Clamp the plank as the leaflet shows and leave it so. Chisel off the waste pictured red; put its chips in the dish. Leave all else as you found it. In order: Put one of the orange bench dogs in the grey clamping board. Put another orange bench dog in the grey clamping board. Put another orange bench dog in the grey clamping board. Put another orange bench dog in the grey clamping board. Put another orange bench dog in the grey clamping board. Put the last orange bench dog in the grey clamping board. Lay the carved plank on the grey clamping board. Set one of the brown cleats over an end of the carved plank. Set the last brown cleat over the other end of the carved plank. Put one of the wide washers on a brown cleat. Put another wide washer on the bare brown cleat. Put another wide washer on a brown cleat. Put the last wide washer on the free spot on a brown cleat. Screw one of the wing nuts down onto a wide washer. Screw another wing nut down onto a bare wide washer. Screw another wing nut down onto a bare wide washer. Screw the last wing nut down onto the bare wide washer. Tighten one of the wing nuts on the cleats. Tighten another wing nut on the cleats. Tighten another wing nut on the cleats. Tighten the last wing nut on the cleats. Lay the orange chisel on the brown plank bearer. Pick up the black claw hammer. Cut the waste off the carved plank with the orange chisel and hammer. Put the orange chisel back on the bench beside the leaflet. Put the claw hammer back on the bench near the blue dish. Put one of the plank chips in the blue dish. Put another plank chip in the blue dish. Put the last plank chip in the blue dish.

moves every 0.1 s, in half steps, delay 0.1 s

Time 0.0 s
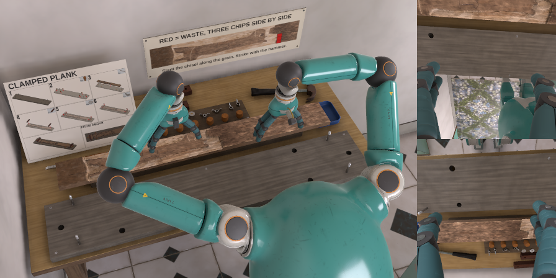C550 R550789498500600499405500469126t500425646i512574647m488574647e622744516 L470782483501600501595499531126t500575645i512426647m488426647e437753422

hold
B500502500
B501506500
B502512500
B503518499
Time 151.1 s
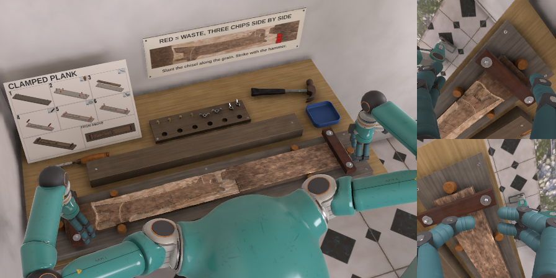C550 R616816498500600500501500400028t500477630i512522631m488522631e650760432 L394816430500600500416500554126t500575645i512426647m488427647e404759356

Rt500499501i500501501m500501501 Li500499500
Rt500491509i500510509m500510509
Rt500472517i500528516m500528516
Rt500457515i500542515m500542515
Rt500459506i500537507m500537507
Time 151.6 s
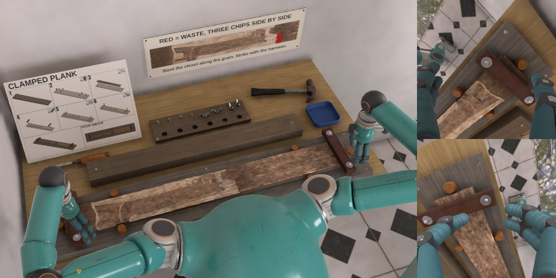C550 R616816498500600500501500400079t500452646i512548647m488547647e650760432 L394816430500600500416500554126t500575645i512426647m488426646e404759356

Rt500475500
Rt500488498i500512498m500513498
Ri500507499
hold
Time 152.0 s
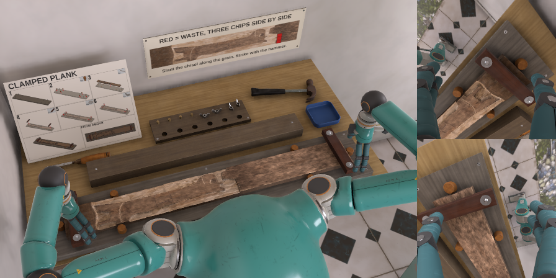C550 R616816498500600500501500400126t500425646i512572647m488573647e650760432 L394816430500600500416500554126t500575645i512426647m488426646e404759356

B502499500
B511493500
B522484499
B531478499
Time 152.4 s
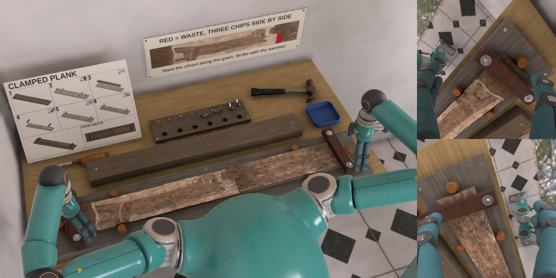C550 R617816502500600501501501400126t500425646i512574647m488574646e652760437 L395816434500600501416500554126t500575645i512426647m488426646e406759361

B532477499
B526481499
B514490499
hold
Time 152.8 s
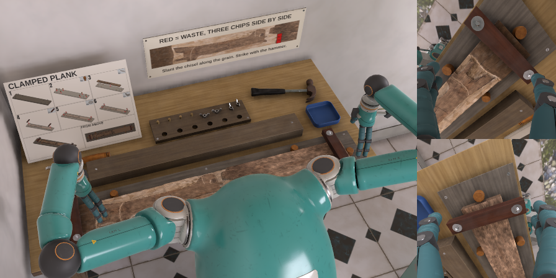C550 R622817517500600500501500400126t500425646i512574647m488574646e656760449 L400816450500600500416500554126t500575645i512426647m488426646e410759375

hold
hold
hold
hold
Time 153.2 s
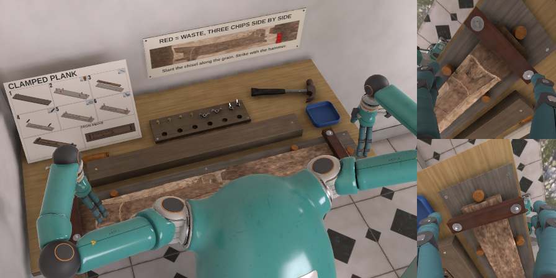C550 R622816516500600500501500400126t500425646i512574647m488574646e656760449 L400816448500600500416500554126t500575645i512426647m488426646e410759374

hold
hold
R483500510500506500500t500506500i500494500m500493500 L515500520500504500500t500494500i500506500m500506500
R466500525500514500500t500512500i500488500m500487500 L535500545500510500500t500488500i500512500m500512500
R447500539500522500500t500511500i500489500m500488500 L550502568500516500500t500488500i500511500m500512500
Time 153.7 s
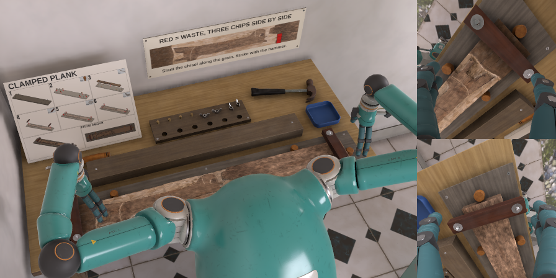C550 R619816517500600500498500400125t500428646i512570647m488570647e656760453 L402816451500600500417500556125t500572646i512430647m488430647e407759378

R435500545500526500500t500510500i500490500m500489500 L559502581500518500500t500490500i500511500m500511500
R427500550500528500500t500507500i500490500m500488500 L567500589500518500500t500493500i500511500m500512500
R425500553500530500500t500506500i500489500m500488500 L567500589501518498500t500495500i500511500m500512500
R422500554500532500500t500505500i500490500m500488500 L567500589501520498500t500495500i500511500m500512500
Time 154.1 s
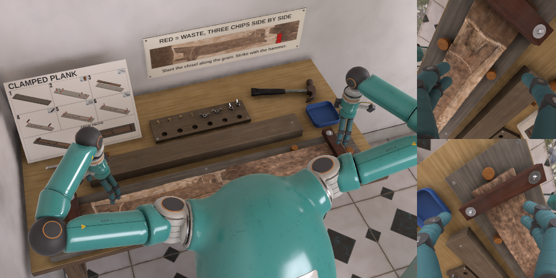C550 R606816527500600500479500402098t500441646i512557647m488555647e654762474 L415816469500600500425500567097t500559646i512444647m488445647e395763400

R422500554500532500500t500506500i500490500m500488500 L569502590500520500500t500494500i500511500m500512500
R425500553502530501500t500507500i500489500m500488500 L569500590502520501500t500492500i500511500m500512500e482538637
R425502550502530501500t500508500i500489500m500488500 L567500589501520498500t500491500i500511500m500512500
R425500550500532500500t500509500i500489500m500488500 L569500588501520498500t500491500i500511500m500512500
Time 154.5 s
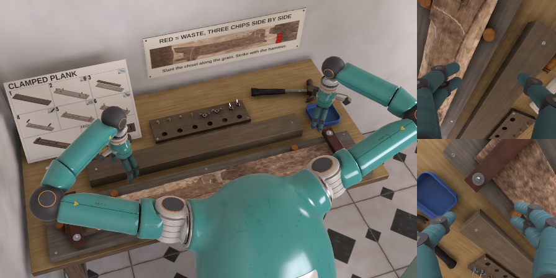C550 R589816538500600500457500410077t500448646i512544647m488540647e647769497 L430816488500600500436500577076t500552646i512457647m488459647e391771430

R425500553500532500500t500509500i500488500m500488500e443528587 L569502588501520498500t500491500i500512500m500512500
R422500554502530501500t500509500i500488500m500488500e437518578 L569500590502520501500t500491500i500512500m500512500
R424500552502530501500t500509500i500487500m500488500 L569500590502520501500t500491500i500513500m500512500
R425500550500530500500t500511500i500487500m500489500 L569500588501520498500t500489500i500512500m500505500
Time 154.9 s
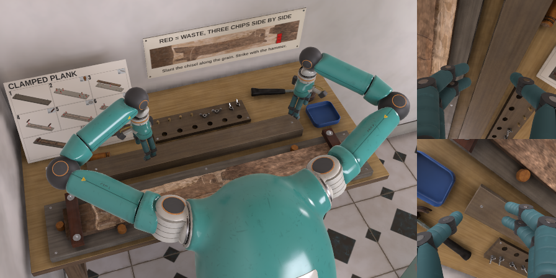C550 R572816550500600500437500422053t500459646i512531647m488527647e633774514 L445816508500600500449500586052t500541646i512471647m488473647e398776457

R426500552500530500500t500512499i500488499m500494499e458510537 L569502588501520498500t500488500i500506500m500506500e559498591
R426500552503530499500t500513499i500493499m500495499e424508552 L567502589500520500500t500487500i500505500e565484583
R425498550501530498500t500513500i500496500m500498500 L569500588502520501500t500490499i500502499m500501499
R421500553500532500500t500504500i500499500m500499500 L569500590503520499500t500496499i500505499m500504499
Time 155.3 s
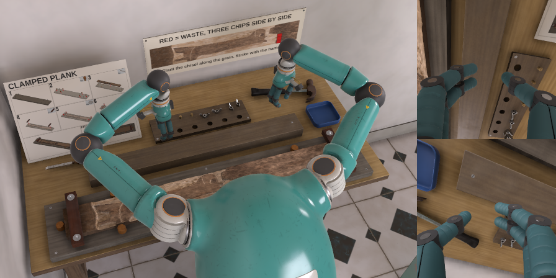C550 R556816561500600500421500439029t500473646i512518647m488518646e616776526 L460816527500600499462501593030t500527646i512480647m488480647e413775476

R425502553502532501500t500503499i500496499m500496499 L567502589501520498500t500496500i500501500m500501500
R426504552502530501500t500504500i500499500m500499500 L567500589503520499500t500497499i500502500m500502500
R431512548502530501500t500504499i500498499m500499500 L567502589503520499500t500494498i500503499m500503499
R434526544503526499500t500506499i500497499m500498500 L567512589502520501500t500498500i500499500m500499500
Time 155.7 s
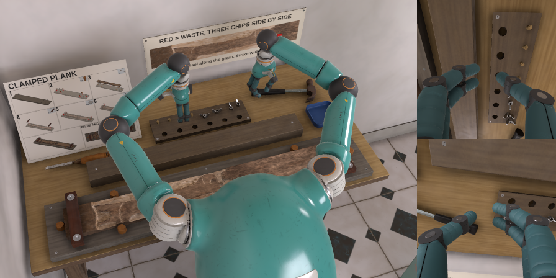C550 R539817572500600499409500459020t500479645i512516646m488516646e597778533 L475816546500600500476500597023t500522645i512482647m488482646e433775491

R441542540503518499500t500502500i500501500m500501500 L565524585502520501500
R453554533t500501500i500499500m500499500 L558546575503514499500m500498501
R463560526t500500501i500502501m500502501 L548564561
R475552519500500500500e472518503 L530562542
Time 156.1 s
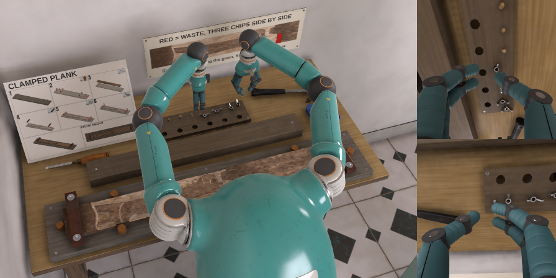C550 R528827580500600500405500469017t500482645i512515646m488516646e585783535 L488823563500600500488500599022t500520645i512482646m488481646e456779499

R485538512 L516550526
R492518504 L507528512
L503508502500502500500
hold
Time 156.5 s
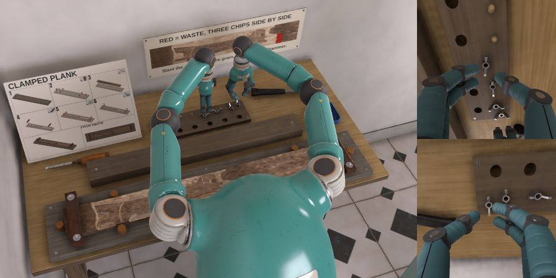C550 R525834582500600499405500470018t500482646i512516647m488517647e582784536 L492832568500600500488500599022t500520646i512481647m488481647e462782500

hold
hold
R499516502 L499518502
R501534503500498500500 L500536500
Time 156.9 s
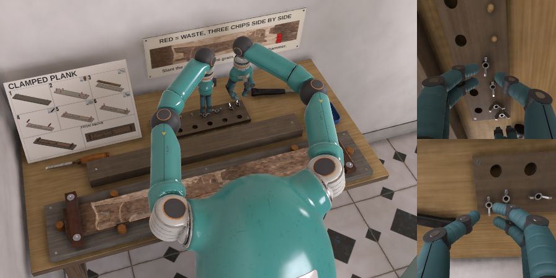C550 R525835582500600500405500469018t500482646i512516647m488517647e582785536 L492833568500600500489500599022t500520646i512481647m488481647e462783500

R501540503 L500542500
R500538500 L498538499
R500530500 L500532500
R500524500 L500524500
